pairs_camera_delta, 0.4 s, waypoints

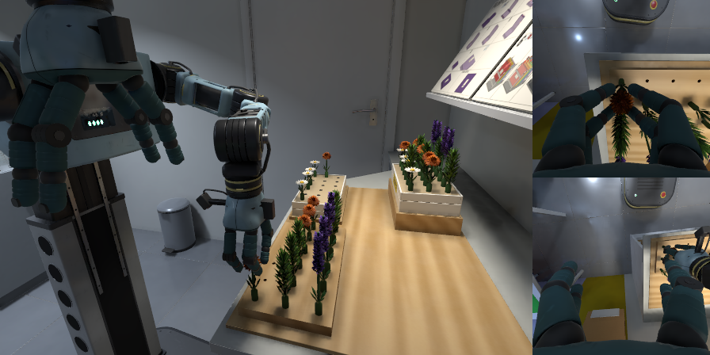R -148 -9 268, 6 95 32, 42 -31 85, 112, tips 19 -66 131, 19 66 131, -19 66 131, -19 -66 131. L -27 151 497, 7 95 32, 33 -32 89, 15, tips 18 16 130, 19 -15 131, -19 -15 131, -19 16 130. Base. Camera 413, -6 -95 -32

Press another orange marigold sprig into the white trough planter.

R: position x=+0 y=+0 z=+0 thumb thumb_x=+0 thumb_y=+0 thumb_z=+0 index index_x=+0 index_y=+0 index_z=+0 ring ring_x=+0 ring_y=+0 ring_z=+0 | L: position x=-2 y=-14 z=-5 grip=-14 thumb thumb_x=+0 thumb_y=-4 thumb_z=-2 index index_x=+0 index_y=+8 index_z=-3 middle middle_x=+0 middle_y=+7 middle_z=-2 ring ring_x=+0 ring_y=-7 ring_z=-2 | base forward=+0 left=+0 turn_left=+0.0
